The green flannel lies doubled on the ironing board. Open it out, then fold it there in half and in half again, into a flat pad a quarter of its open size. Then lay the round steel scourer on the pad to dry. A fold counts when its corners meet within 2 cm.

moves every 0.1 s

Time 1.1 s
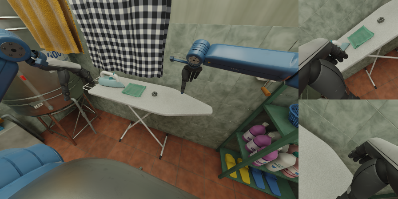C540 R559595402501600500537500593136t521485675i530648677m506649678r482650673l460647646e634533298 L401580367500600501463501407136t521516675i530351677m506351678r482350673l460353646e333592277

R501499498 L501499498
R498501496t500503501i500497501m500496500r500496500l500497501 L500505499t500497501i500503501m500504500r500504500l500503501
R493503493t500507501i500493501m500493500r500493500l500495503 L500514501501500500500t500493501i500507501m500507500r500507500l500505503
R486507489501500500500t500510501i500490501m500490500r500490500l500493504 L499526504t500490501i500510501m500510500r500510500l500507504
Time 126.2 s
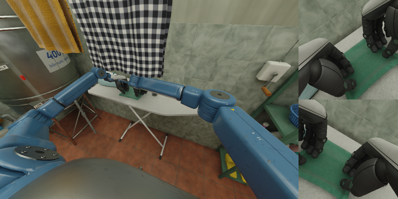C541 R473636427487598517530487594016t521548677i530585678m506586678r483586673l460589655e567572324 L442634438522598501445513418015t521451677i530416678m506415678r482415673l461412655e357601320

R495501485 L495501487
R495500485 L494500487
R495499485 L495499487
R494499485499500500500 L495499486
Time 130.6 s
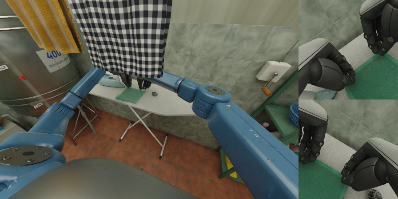C541 R480630442486598510530495595000t522558677i530575679m506575678r483575673l461577655e560567324 L450629453519598494444505417000t521441677i530426678m506426678r482426673l461423655e375604336

R504514509t500505499i499497499m500499500 L508510512t500496499i500502499
R503514506501500500500t500510497i499495498m500498499 L505511508501500501500t501495499i500503499
R502509502t501512496i499494498 L503507503t501496499
Rt501504499i500496499m500499500 L501502500t500497499
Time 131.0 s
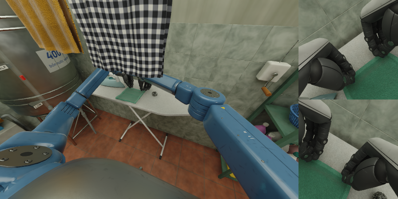C541 R481635445485598510530495595000t521561676i530576678m506574677r483574673l461577655e556570324 L452633456518598493444504417000t521440677i530425679m506426677r482426673l461423655e380605339

Rt501502499i500496499
Ri500496499
Ri500497499
Lt501496499
hold
Rt500503499
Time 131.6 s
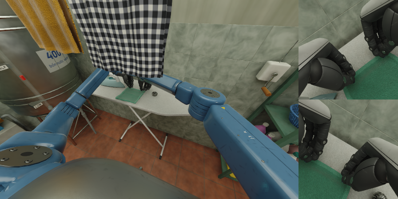C541 R481635446486598510530495595000t521559676i530575678m506575677r483574673l461577655e556570324 L452633456518598494444505417000t521440677i530425678m506426677r482426673l461423655e380606339

R500498497 Lt500497499
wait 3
Lt501496499
hold
hold
Lt500497499
Li499503499
Lt500498499
Lt500497499
Lt501497499i500503499
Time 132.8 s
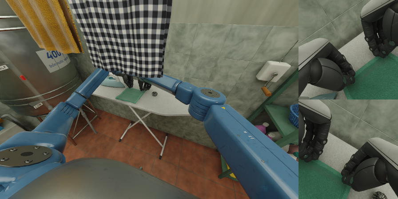C541 R481635445485598510530495595000t521559676i530575678m506575677r483574673l461577655e557570324 L451633456518598494444505417000t521440677i530425678m506426677r482426673l461423655e380606339

Lt501496499
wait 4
Lt500497499
hold
hold
R500502497505500498500e498509498 L500503497504500497500
R500506496509500497500 L499507496508500494500
R499508495508500498500 L498508496508500495500
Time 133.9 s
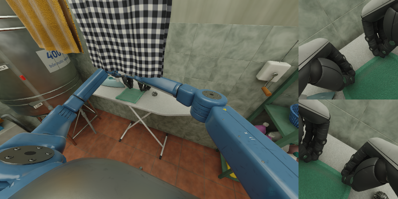C541 R481636445488598517530488595000t521559676i530575678m506575677r483574673l461577655e559572324 L451635456521598500445512418000t521441677i530425678m506426677r482426673l461423655e377608335

R499506496505500499500 L499505497505500497500
Rt501505499i499496499r500496500l500496500 L501503498t501493498i500506499m500501500r500504500l500504500
R501501498t502509498i499494498m500499500 L501501498t501489497i499508498m500502500
R500501496500500500500t502510497m500498499 L500502496i499509497
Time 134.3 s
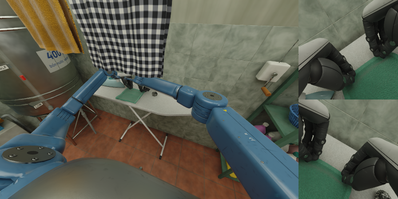C540 R480638445489597521530483594000t521560676i530575679m506575678r483571673l461573655e560573324 L451636456524597504445517418000t520439677i530426679m506427677r482429673l461427655e375610333

R499501493 L499501493t502490497m500501499
R498501492i500493497 L498501491t502490497m500502499
R497500491 L497501490
R497500490 L496501490
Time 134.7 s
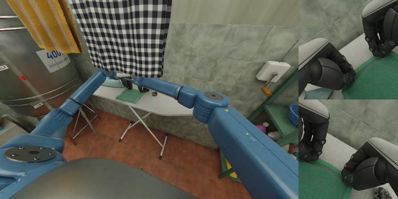C541 R479638442489597522530482594000t521562676i530575678m505575677r483570673l461573655e562573324 L450636453524597504445517418000t520438676i530425679m505427678r482430673l461427655e373610331

R497500491 L497501491
R498500494 L498501494
hold
L500501498
hold
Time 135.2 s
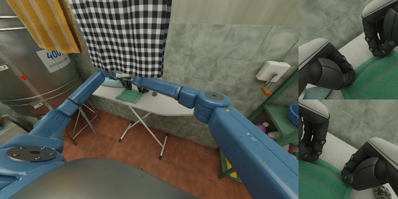C540 R479638441489597522530483594000t521562676i530575678m505574677r483570673l461573655e563573324 L449636452524597504445517418000t520438676i530425679m505427678r482430673l461427655e371610329

R500500498499500500500t501507498i499493498 Lt502492497i499508497m500502499
R501500500495500501500t501505499i499494499m500499500 L501500500496500503500t502494498i499507498m500501500
R501499501492500503500t501504499i499495498 L501500502492500505500t501495498
R502499502490500504500t501501499i499497498m500501500r500502500l500502500 L502499503490500506500t501498499i499504498m500499500r500498500l499498500
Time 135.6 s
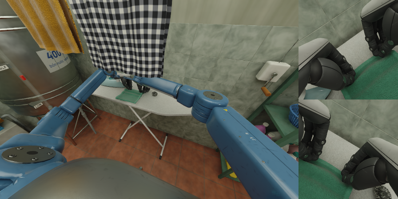C540 R479638442487598516530489595000t521561676i530575679m505574677r483570673l461573655e560573324 L450636453521598499444511418000t521439676i530425679m505427678r482430673l461427655e374608333

R502498503490500504500t501499500i500498499m500500501r500504500l500504500 L502498503491499507500t501500500i499502499m500499500r500497500l499497500
R502498503490500503500t501494501i500503500m500504501r500509500l500507500 L501499503491499507500t501505500i500496499m500495500r500492500l499493500
R502498502491500503500t501496500i500501499m500503501r500506500l500506500 L501498503492500506500t501503500i500499499m500498501r500495500l500496500
R501498499494500502500t500494500i500505500m500508501r500507500l500507500 Lt501505500i500495500m500494501r500492500l500494500
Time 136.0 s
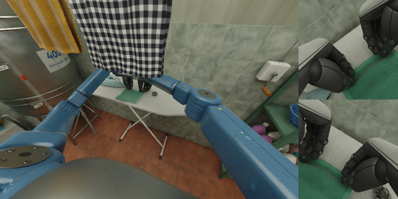C541 R479638442482598499530507595000t522556677i530577678m506575677r483578673l461580655e553571324 L450636453512598484444494417000t521443676i530424678m506425677r482424672l461421655e381604341

R500498497t500499500i500501500m500504501r500501500l500502500 L500497498499500502500t500502500i500499500m500495502l500498500
R500498495t500496500i500503500m500508501r500503500l500504500 L499498495t500505500i500496500m500491501r500493500l500495500
R500498495m500506502l500502500 L499498495500500500500t500502501i500499500m500494502r500496501l500498500
R500499495t500494500i500505500m500509501r500505500l500506500 L499499496t500505500i500495500m500491501r500496500l500495500
